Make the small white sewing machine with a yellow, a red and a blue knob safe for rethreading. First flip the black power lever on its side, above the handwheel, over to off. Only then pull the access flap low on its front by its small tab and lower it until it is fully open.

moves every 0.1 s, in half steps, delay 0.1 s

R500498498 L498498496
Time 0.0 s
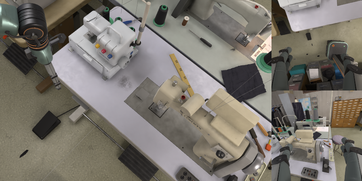C564 R619673246543530585588504453126t500425646i512574647m488574647e532665146 L457696355500600500559500419126t500575645i512426647m488426647e389607327

R500502498 L498500496e500506500
R498512496e500514502 L498510498e500514500
R498524496e500526500 L498522498e500528500
R500534498e500536502 L500534498e500546496
R500544498e500542504 L500544498e497566490
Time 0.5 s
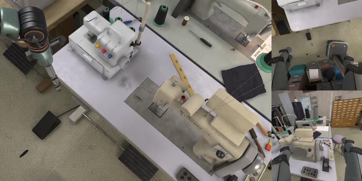C564 R619677245543530585588504453126t500425646i512574647m488574647e532667146 L457700355500600500559500419126t500575645i512426647m488426647e389610327

R500550498e498544504 L500550496e497578486
R498546498e498544502 L498546498e497562492
R498540496e500542502 L498540498e500546500
R500538496e502540500 L498536498e500538500
R500540496e500540502 L498538496e500542500
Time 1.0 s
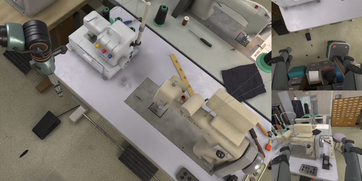C564 R619690246543530585588504453126t500425646i512574647m488574647e531679147 L457713355500600500559500419126t500575645i512426647m488426647e388626325

R500540498e500542502 L498540496e500546498
R498538498e500542502 L500538498e500546498
R500538498e500542502 L500536498e500542500
R500540498e500540502 L498538498e500544500
R500536498e500540502 L498536496e500538500
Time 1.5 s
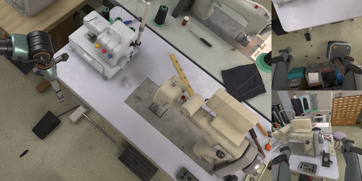C564 R619701246543530585588504453126t500425646i512574647m488574647e531690147 L457724355500600500559500419126t500575645i512426647m488426647e388638325

R498536498e500540500 L500536496e500540500
R498538498e500542500 L500538498e500542500
R500536496e502542500 L498536498e500532504
R500526498e504538498 L498526498e505502514
R500516498e504526500 L498514498e503498512
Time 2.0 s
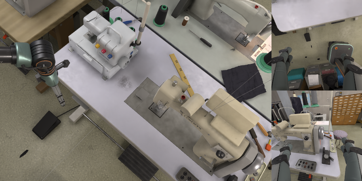C564 R619711246543530585588504453126t500425646i512574647m488574647e531701147 L457735355500600500559500419126t500575645i512426647m488426647e388648325

L500502498
hold
R498498496
hold
hold
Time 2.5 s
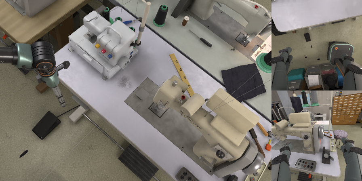C564 R619713245543530585588504453126t500425646i512574647m488574647e532705146 L457736355500600500559500419126t500575645i512426647m488426647e389647327

L512492501502500496500
L528486503505498489500
L551478507508496483500
L572470514510496477500
L582466517510496475500
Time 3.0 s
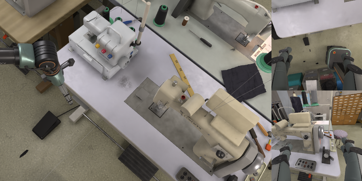C564 R619713245543530585588504453126t500425646i512574647m488574647e532705146 L466732357509600504560498420126t500575645i512426647m488426647e389651326

L590464520512496473500
L592464520514496473500
L590464518514494473500
L590464518512494473500
L588464520512496473500
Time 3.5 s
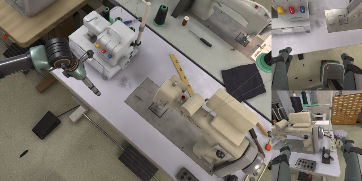C564 R619713246543530585588504453126t500425646i512574647m488574647e532705146 L491723363533593515562491422126t500575645i512426647m488426647e398673321

L584466518512496475500
L578470517510496477500
L557478513508496483500
L537484509507498487500
L516492505
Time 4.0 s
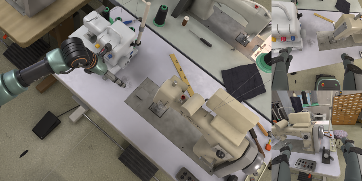C564 R619713245543530585588504453126t500425646i512574647m488574647e532705146 L512715368550583524563485424126t500575645i512426647m488426647e415688317

hold
hold
L498498498
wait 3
L496496496
hold
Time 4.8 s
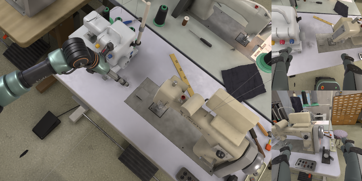C564 R619713245543530585588504453126t500425646i512574647m488574647e532705146 L513715369551582525562484423126t500575645i512426647m488426647e417689316

hold
hold
L514494503501498494500
L531490509503498490500
L550486520507496483500
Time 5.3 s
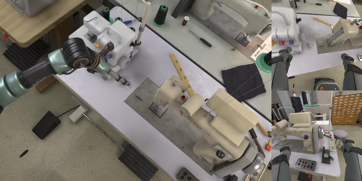C564 R619713245543530585588504453126t500425646i512574647m488574647e532705146 L515714369553581526562483424126t500575645i512426647m488426647e417689316

L569482528508496477500
L579482533510496473500
L582484541512494473500
L573490554512492473500
L562498567512490473500
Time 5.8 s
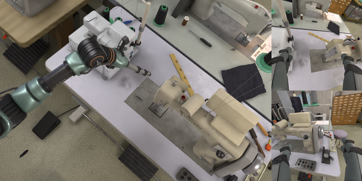C564 R619713245543530585588504453126t500425646i512574647m488574647e532705146 L536710379568565534561475425126t500575645i512426647m488426647e433694313

L541512571510490477500
L523522570508490481500
L513530555507492487500
L510532539503494494500
L510532523
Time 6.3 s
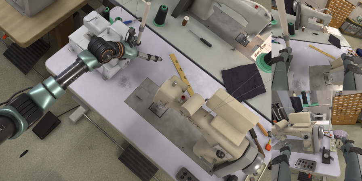C564 R619713245543530585588504453126t500425646i512574647m488574647e532705146 L545715396575550543562470428126t500575645i512426647m488426647e445693314

L509526509
L504524502
L502522498
L501522494
L501524492
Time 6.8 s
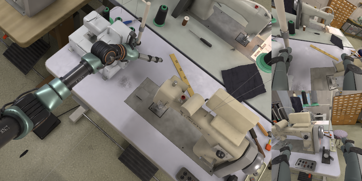C564 R619713245543530585588504453126t500425646i512574647m488574647e532704146 L547722399575549545563470428126t500575645i512426647m488426646e450692313

L501528494
L501526494
hold
L498508496
L496506498498500500500
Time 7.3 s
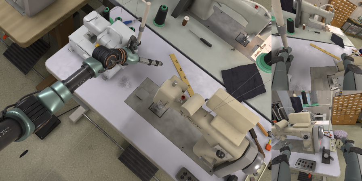C564 R619713245543530585588504453126t500425646i512574647m488574647e532705146 L548726398575549545563471428126t500575645i512426647m488428647e452693312

Lm500497499
L496504498t500496500i500504500m500502499
L491494491t500495500i500505500m500503499
L484480479t500492500i500508500m500506499
L475462464495498494500t500495502i500502501m500502501
L469462449489498489500t500487503i500510502m500510502
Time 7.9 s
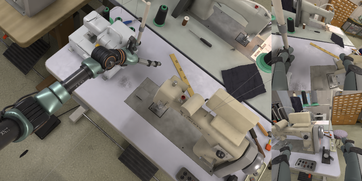C564 R619713246543530585588504453126t500425646i512574647m488574647e532705146 L547725396574550545563471428120t500570646i512432647m488432647e449694311

L466474439484498483500t500496500i500506500m500506500
L466490435480496476500t500493498i500509499m500509499
L465506443476496474500t500496497i500507498m500507498
L460516453476498474500t500494499i500509499m500509499
L455526466476496474500t500494500i500511500m500511500
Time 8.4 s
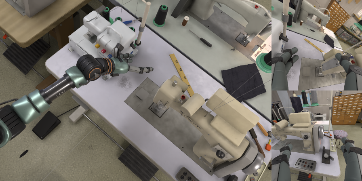C564 R619713245543530585588504453126t500425646i512574647m488574647e532704146 L538721381581544540559450436098t500559646i512443647m488444647e430699306

L449532475476496474500t500492500i500512500m500512500
L442538485476494476500t500492500i500512500m500512500
L437540494476490478500t500492500i500512500m500512500
L434542502474488480500t500493500i500512500m500511500
L433540510474486482500t500492500i500507500m500507500
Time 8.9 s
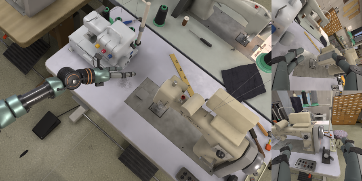C564 R619713245543530585588504453126t500425646i512574647m488574647e532705146 L524730375587533536547425454071t500548646i512459647m488460647e414698302

L433540518474484484500t500492500i500511500m500511500
L432540524476482484500t500490500i500507500m500507500
L432540526476480484500t500488500i500512500m500512500
L430540530478478484500t500488500i500507500m500507500
L429538535480478482500t500488500i500505500m500505500
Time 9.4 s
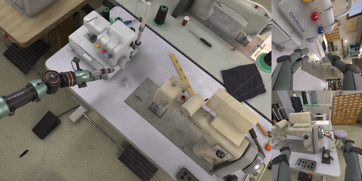C564 R619713245543530585588504453126t500425646i512574647m488574647e532705146 L506742381586529542540410480045t500535646i512473647m488473647e405696301

L431536536480476482500t500488500i500505500m500505500
L435532536484474481500t500492498i500508498m500508498
L437532536486472481500t500498500i500502500m500502500
L441530536488472481500t500492497i500505498m500505498
L447526533492474481500t500483493i500512496m500512496
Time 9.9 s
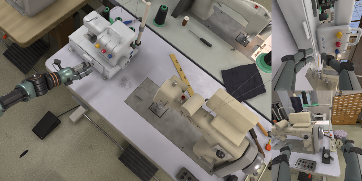C564 R619713245543530585588504453126t500425646i512574647m488574647e532705146 L487752391579523557526403504021t500520645i512483646m488483646e405696301

L458518524495478484500t500499500i500501500m500501500
L469514517495482490500t500506503i500496502m500496502
L483504510497490494500
L492500503500496498500t500504502
hold
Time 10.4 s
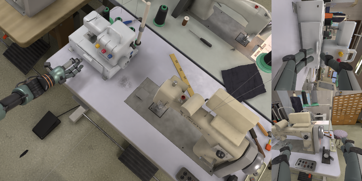C564 R619713245543530585588504453126t500425646i512574647m488574647e532705146 L477757398570518569512402513017t500518645i512483646m488484646e409698301

hold
L509500505t500497500i500502500m500503500
L517502514t500495498i500503499m500503499
L524504524t500485494i500511496m500511496
L526504526t500496499i500503499m500503499
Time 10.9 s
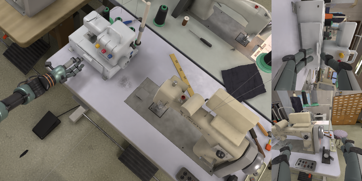C564 R619713245543530585588504453126t500425646i512574647m488574647e532705146 L478757400570518569512402512016t500517645i512483646m488484646e412698302

L522502522t500490496i500508497m500508497
L515500515t500503502i500498501m500498501
L511498511t500493497i500506498m500506498
L511498509t500508504i500495503m500499503
L511498507t500502502i500499501m500499501
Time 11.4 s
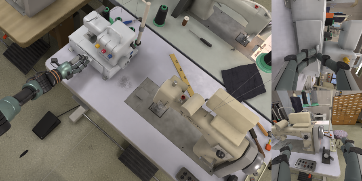C564 R619713245543530585588504453126t500425646i512574647m488574647e532705146 L483759405570518569512402512001t500508642i512489644m488491644e422698306

Lt500501501
Lt500496499i500503499m500503499
Lt500495499i500503500m500503499
Lt500494498i500504499m500504499
Lt500494498i500504499m500505498
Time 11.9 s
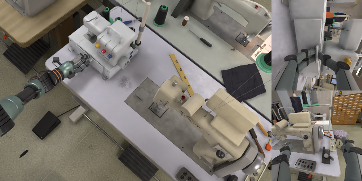C564 R619713245543530585588504453126t500425646i512574647m488574647e532705146 L485759406570518569513402513004t500510644i512489645m488490646e424698307

Lt500493497i500506498m500507497
hold
Lt500492496i500506498m500507497
L498498498t500491496i500507498m500508497
L493498495502500498500t500490496
L491500491t500490495i500508497m500509496
L487502487502500498500t500489495i500509497m500511496
L482504480t500488494i500510496
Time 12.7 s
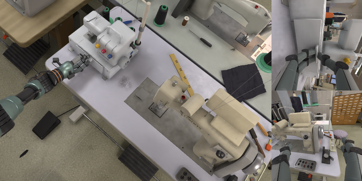C564 R619713246543530585588504453126t500425646i512574647m488574647e532705146 L485759406570516569511401512002t500509644i512490646m488490646e424698307

L478506476t500487493m500512495
L476512474t500485493i500511496
L482514478500502502500t500493497i500504499m500503499
L486514481498502504500t500503502i500497502m500497502
L486516483495504507500t500508503i500494502m500493502
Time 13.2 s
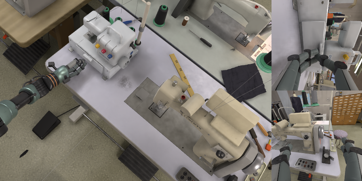C564 R619713245543530585588504453126t500425646i512574647m488574647e532705146 L480761401570516569511401511000t500503642i512496644m488497644e420699304

L487514485491504509500t500508503i500494502m500493502
L487512485487506513500i500495501
L486512483484508518500t500503501i500497501
R498498498 L487512485480510522500
L489510489480510524500
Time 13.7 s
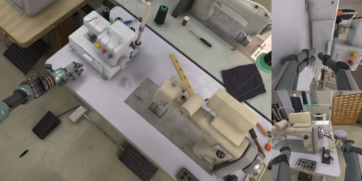C564 R619713245543530585588504453126t500425646i512574647m488574647e532705146 L477766397571530563522405520005t500512645i512489646m488489646e412698302

L491506493482508522500
L493506493484508520500
L493506493484508520500
L491506493484508522500
L493506493484508524500
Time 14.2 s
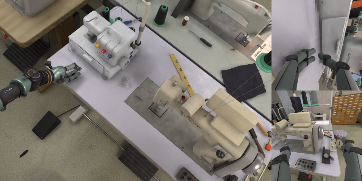C564 R619713246543530585588504453126t500425646i512574647m488574647e532705146 L475769394567554551543416532006t500512645i512489647m488489646e406694305

L493508493484506522500
L493506495484502522500
L493502495486500519500
L493498493491500513500
L493498493495500507500
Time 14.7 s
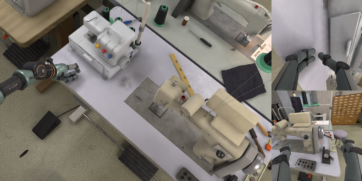C564 R619713246543530585588504453126t500425646i512574647m488574647e532705146 L473771393557573539560431541006t500512645i512489647m488489646e406691308

hold
L498498498500500502500
L500498498
hold
hold
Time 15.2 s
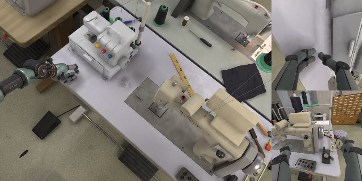C564 R619713246543530585588504453126t500425646i512574647m488574647e532705146 L472772392554576537562434543006t500512645i512489647m488489646e406691308

L502490502507496491500t500507500i500493500m500493500
L506482503512492481500
L506478503518488474500
L509474505520488474500
L507478505518488478500
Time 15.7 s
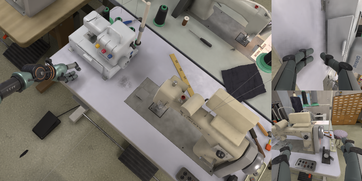C564 R619713246543530585588504453126t500425646i512574647m488574647e532705146 L473769393560565546551424540018t500518645i512483646m488483646e403691306

L506482503516490482500
L504486502513492487500
L504486504511494489500
L504488502511494489500
L504488502511494489500
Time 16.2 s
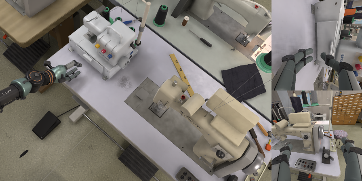C564 R619713246543530585588504453126t500425646i512574647m488574647e532705146 L475764395564548559536413533020t500519645i512482647m488482646e403694303

L504488502511494489500
L506486503511494489500
L506484503513492487500
L506482503517492484500
L505482506519490484500
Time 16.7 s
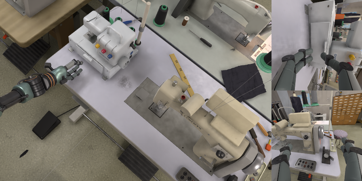C564 R619713246543530585588504453126t500425646i512574647m488574647e532705146 L477761396565535568524406526020t500519645i512482647m488482646e405696300

L507482505519490484500
L505484506515492487500
L502492502509494493500
hold
hold
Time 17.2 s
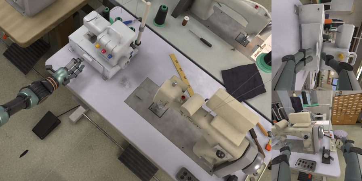C564 R619713246543530585588504453126t500425646i512574647m488574647e532705146 L478757398563517576511402513020t500519645i512482647m488482646e410699298

hold
L509500511
L518504524498502500500t500491497i500507498m500506498
L523504528t500497500i500503500m500502500
L520504526t500495498i500504499m500503499
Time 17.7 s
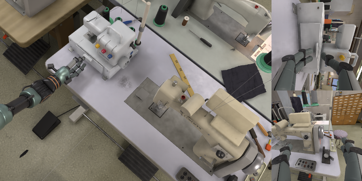C564 R619713245543530585588504453126t500425646i512574647m488574647e532705146 L480758401563517576511402514017t500517645i512483646m488483646e414700300

L518500522t500487494i500511496m500510496
L514498517t500498501i500503501m500502501
L507498507i500498502m500500502
Lt500498500i500503499m500502500
Lt500484491i500514493m500513494
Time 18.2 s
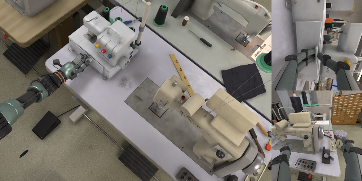C564 R619713245543530585588504453126t500425646i512574647m488574647e532705146 L485759406563518576511402514006t500511644i512489646m488487646e423699304

Lt500471481i500525487m500524488
Lt500474483
Lt500475484
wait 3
L498496496502500500500
L495498492
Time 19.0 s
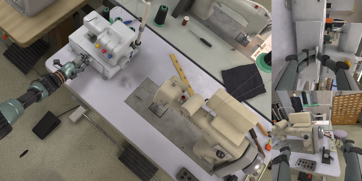C564 R619713246543530585588504453126t500425646i512574647m488574647e532705146 L485759407563518576511402514000t500507642i512491645m488491645e423699304

L491498487502500498500
L486500483502500498500
L482504476
L477506468
L475510468
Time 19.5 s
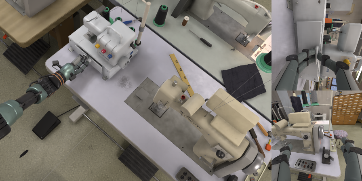C564 R619713246543530585588504453126t500425646i512574647m488574647e532705146 L483759405563516576510401512000t500508642i512490646m488490645e421700303

L480512476500500500500t500476485i500525486m500523487
Li500527484m500526485
L491506489
hold
Lt500477487i500528483
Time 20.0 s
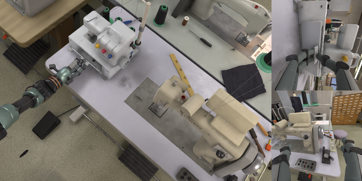C564 R619713246543530585588504453126t500425646i512574647m488574647e532705146 L481760402563514576509401511002t500507642i512488647m488488647e419701301

L491506489t500479488i500526485m500524486
L487512485493502507500t500485493i500521488m500520489
L482518480489506509500t500490497i500517492m500515492
L478524476485508513500t500494499i500514493m500512493
L480522476483510516500t500490496i500510495m500508496
L487516485480514518500t500495498i500500501m500500501
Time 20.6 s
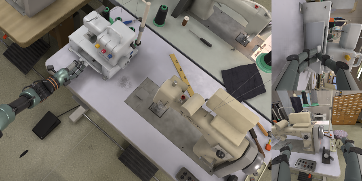C564 R619713245543530585588504453126t500425646i512574647m488574647e532705146 L478763399565520573514402515000t500507643i512495644m488495643e415700300

L489514489478516520500t500498499m500497502
L489512491480516522500t500500501i500500501m500497502
L491508495482514520500t500502501
L493506495484514518500i500499500m500497501
L493504495486514517500t500504502i500497500
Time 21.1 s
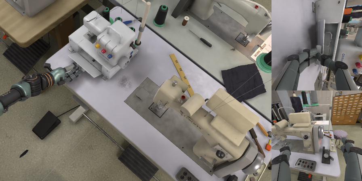C564 R619713245543530585588504453126t500425646i512574647m488574647e532705146 L475768395568544558533410529000t500506643i512493646m488493645e407696302

L493506495484514520500t500506503i500496501m500497502
L491506495482514524500t500506502i500496501m500497501
L493508495482512526500t500506502m500498501
L494508497484508524500t500505501
L493504495486504519500t500504501
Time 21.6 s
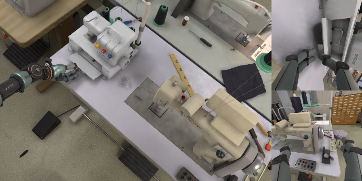C564 R619713246543530585588504453126t500425646i512574647m488574647e532705146 L473770394564565542554424536005t500511645i512489646m488489646e406692308

L493500493489502515500
L493498493493500511500t500501500
Lt500499500
L498498496500500502500t500498499
Lt500498500
